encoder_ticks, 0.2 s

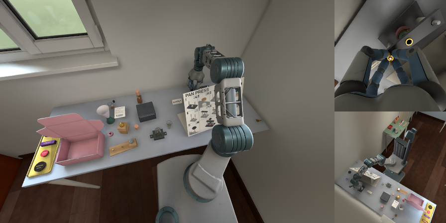R joints 43 -43 46 68 -1 66 170, 672 -109 918, 0 1 -100, -98 -18 0, 18, tips 0 -18 157, 18 0 157, 0 19 158, -18 0 157. Torso joints 593. Base. Head -6 54. Camera 12 156 1554, 58 -6 -81, -10 -100 0
2537,1557,2569,2820,2038,2801,3987,18,0,-18,157,18,0,157,0,19,158,-18,0,157,593,0,0,2048,1984,2667

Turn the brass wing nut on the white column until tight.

2532,1563,2556,2814,2038,2820,3985,16,0,-18,157,19,0,157,0,17,157,-18,0,157,593,0,0,2048,1984,2667
